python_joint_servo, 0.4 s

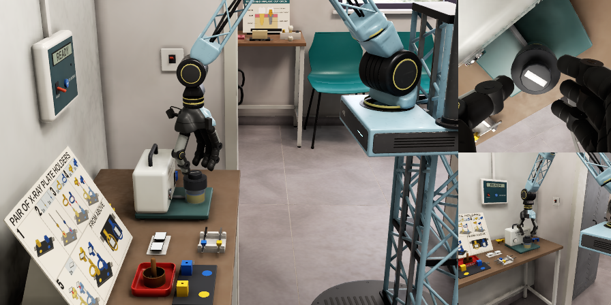R joints -24 34 -18 115 18 33 128, 640 93 138, 1 -1 -100, -70 -72 0, 54, tips 0 -36 176, 30 33 178, 0 40 178, -30 33 178. Torso joints 543. Base. Camera 618 1759 787, -4 -94 -35, -100 5 -1
arm.servo_j([-0.423, 0.588, -0.323, 2.013, 0.314, 0.583, 2.232])
arm.gripper.move(0.054)
arm.move_thumb(0.000, -0.036, 0.176)
arm.move_index(0.030, 0.033, 0.178)
arm.move_middle(0.000, 0.040, 0.178)
arm.move_ring(-0.030, 0.033, 0.178)
torso.move(0.543)
base.move(0.000, 0.000, 0.000)

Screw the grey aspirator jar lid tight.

arm.servo_j([-0.244, 0.565, -0.103, 2.010, 0.090, 0.569, 1.571])
arm.gripper.move(0.048)
arm.move_thumb(0.000, -0.035, 0.176)
arm.move_index(0.030, 0.033, 0.177)
arm.move_middle(0.000, 0.035, 0.178)
arm.move_ring(-0.030, 0.034, 0.178)
